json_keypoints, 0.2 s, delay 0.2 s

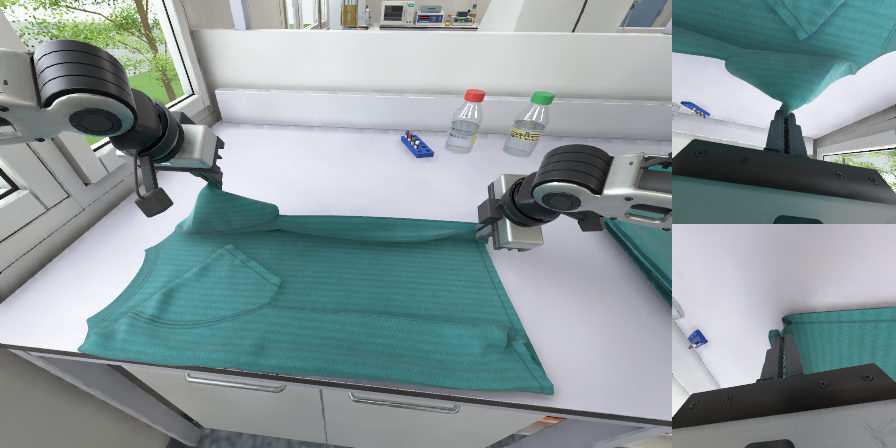R 519 -235 56, 51 -1 -86, -86 0 -51, 4. L 487 252 167, 63 -1 -78, 1 100 0, 3. Base. Head 6 41. Camera 124 8 397, 75 7 -66, 10 -100 0
{"right": {"points": [457.1, -233.9, 158.8, 528.9, -234.9, 61.9, 508.1, -234.8, 49.5]}, "left": {"points": [411.6, 252.8, 260.3, 486.8, 263.9, 166.7, 486.6, 240.5, 166.8]}, "base": [0.0, 0.0, 0.000], "head": [0.099, 0.721]}

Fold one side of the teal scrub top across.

{"right": {"points": [437.7, -235.6, 147.4, 516.4, -236.3, 56.1, 498.2, -236.3, 43.2]}, "left": {"points": [371.9, 252.9, 237.9, 446.7, 263.2, 144.1, 446.6, 241.7, 144.1]}}
